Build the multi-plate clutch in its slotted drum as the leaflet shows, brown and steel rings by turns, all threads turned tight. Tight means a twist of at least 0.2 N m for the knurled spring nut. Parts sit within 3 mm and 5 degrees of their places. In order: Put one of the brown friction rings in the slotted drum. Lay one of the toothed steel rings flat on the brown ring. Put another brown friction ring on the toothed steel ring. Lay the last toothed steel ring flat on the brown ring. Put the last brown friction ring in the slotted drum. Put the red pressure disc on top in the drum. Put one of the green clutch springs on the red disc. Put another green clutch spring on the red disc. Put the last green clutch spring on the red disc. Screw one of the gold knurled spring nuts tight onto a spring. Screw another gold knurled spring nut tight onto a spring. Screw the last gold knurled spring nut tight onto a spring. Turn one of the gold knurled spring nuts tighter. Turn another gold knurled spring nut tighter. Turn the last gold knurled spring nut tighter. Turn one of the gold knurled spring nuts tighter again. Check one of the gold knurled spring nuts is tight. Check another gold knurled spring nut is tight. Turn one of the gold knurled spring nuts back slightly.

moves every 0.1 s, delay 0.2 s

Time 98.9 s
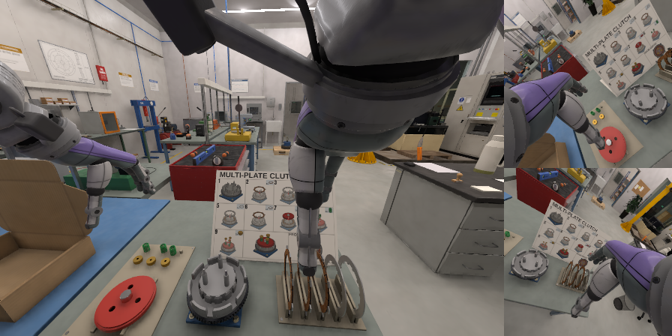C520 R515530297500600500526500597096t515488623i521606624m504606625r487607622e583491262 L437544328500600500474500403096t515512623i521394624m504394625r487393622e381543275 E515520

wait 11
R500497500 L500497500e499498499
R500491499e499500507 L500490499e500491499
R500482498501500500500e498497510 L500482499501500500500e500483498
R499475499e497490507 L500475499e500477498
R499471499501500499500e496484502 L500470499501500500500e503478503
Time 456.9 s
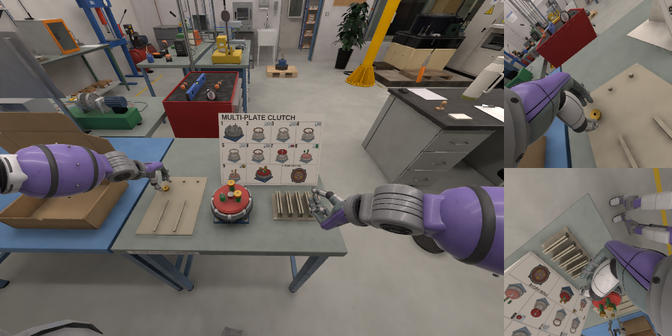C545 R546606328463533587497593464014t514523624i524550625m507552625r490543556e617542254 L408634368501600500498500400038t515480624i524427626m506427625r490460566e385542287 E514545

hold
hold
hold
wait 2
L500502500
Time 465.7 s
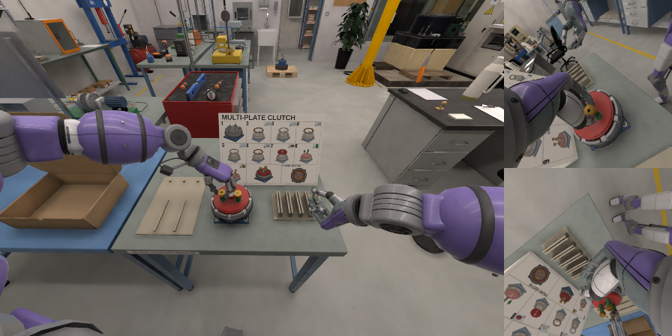C545 R546606328463533587497593464014t514523624i524550625m507552625r490543556e617542254 L474615341499600500402499518018t515470624i524438626m506437625r490457556e400538305 E514545

L500500499500556500500
L500500500500556501500
L500500500500557501500e544499521
L500500499501556501500e541492517
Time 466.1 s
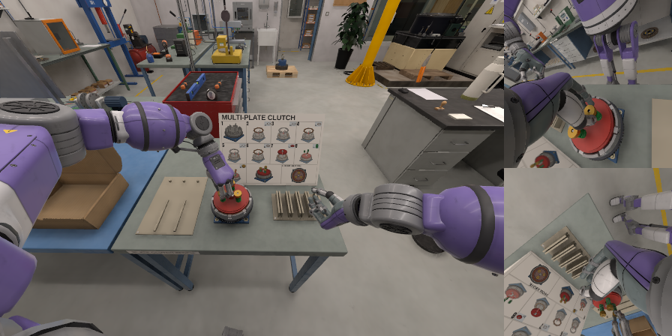C545 R546606328463533587497593464014t514523624i524550625m507552625r490543556e617542254 L474615341501600500443500582018t515471624i524438626m506438625r490457556e415541316 E514545

L500500499501557501500
L500499500501555502500e530491509
L500500500501541502500
L500499500501519501500
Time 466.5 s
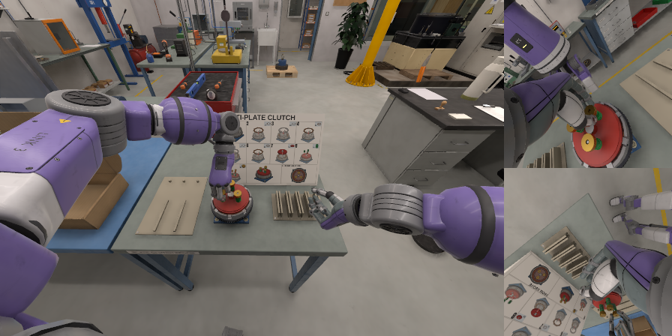C545 R546606328463532587497593464014t514523624i524550625m507552625r490543556e617542254 L474615341501600500519500598018t516471624i524438626m506439625r490457556e431540322 E514545

L500499500501505500500
hold
Lt500482494m500506497
L500500500t500492498i499504499m500503499
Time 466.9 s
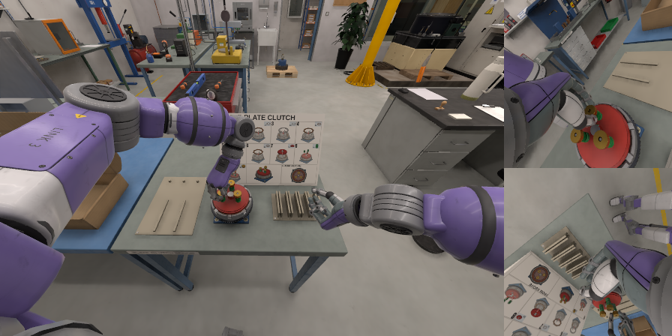C545 R546606328463533587497593464014t514523624i524550625m507552625r490543556e617542254 L474615341500600499553500585018t517471624i524438626m506439625r490457556e436538323 E514545

L500500500501499501500t500501500i500499500m500499500
L500500500501483501500
L500500500501461500500t500501500i500498500m500498500e484503496
L499500501501445500500t500502500i500498500m500498500
L499500501500442500500t500503500i500497500m500496500
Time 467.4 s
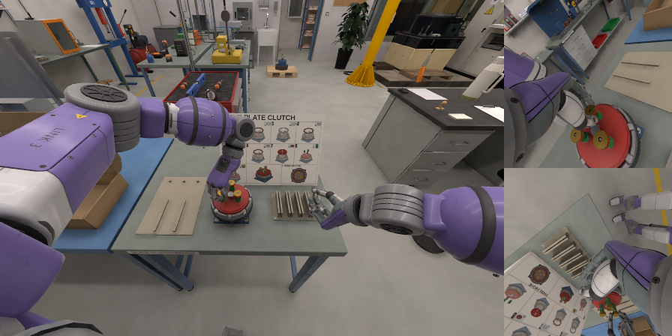C545 R546606328463533587497593464014t514523624i524550625m507552625r490543556e617542254 L474615341499600500546500589021t517473624i524437626m506438625r490457556e435539323 E514545

L499501500500440500500e459502485
L499500500501441500500t499500500i500497500m500496500r500502504
L499500501501441500500r500501505e453495476
L499500501501441499500t499498500r500501505
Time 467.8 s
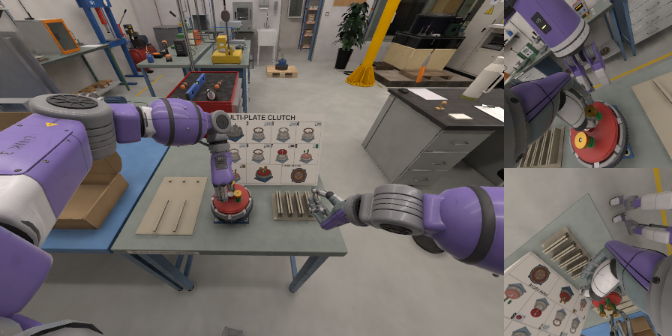C545 R546606328463533587497593464014t514523624i524550625m507552625r490543556e617542254 L474615341499600500469500595027t516476624i524434626m506434625r490457556e423540319 E514545

L499499500501441499500r500501506e457492470
L499500500501441499500
L500499500501450499500r500501504e472487477
L500500499500460499500
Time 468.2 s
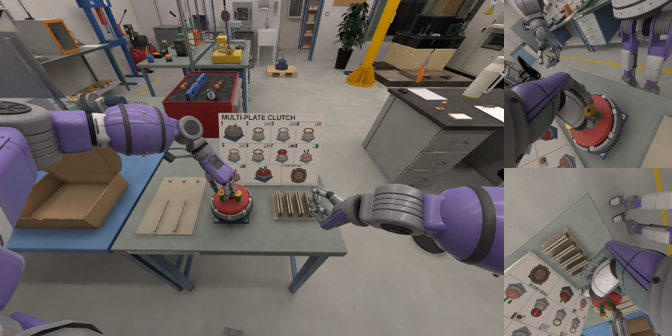C545 R546606328463533587497593464014t514523624i524550625m507552625r490543556e617542254 L474615341498600500409499541028t516475624i524432626m506432625r490459562e404538309 E514545

L500499500500467499500e490484491
L500499500501470499500
L501499499501471499500e493495492
L501500498500472500500
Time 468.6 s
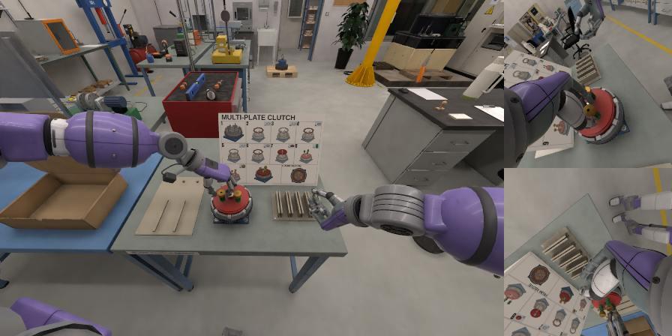C545 R546606328463533587497593464014t514523624i524550625m507552625r490543556e617542254 L474615341499600499402499481028t515475624i524432626m506432625r490460566e396533302 E514545

L500500499500471500500
L500500501500471500500
L500500501500466500500
L500500501501459500500
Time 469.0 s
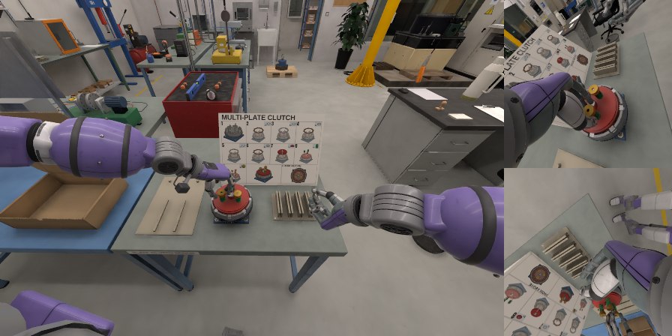C545 R546606328463533587497593464014t514523624i524550625m507552625r490543556e617542254 L474615341499600499417499444028t515475624i524432626m506432625r490460566e394533299 E514545

L500500501501452500500
L501499501501446500500e525514523
L501499501501443500500
L501500501501442501500e544514533
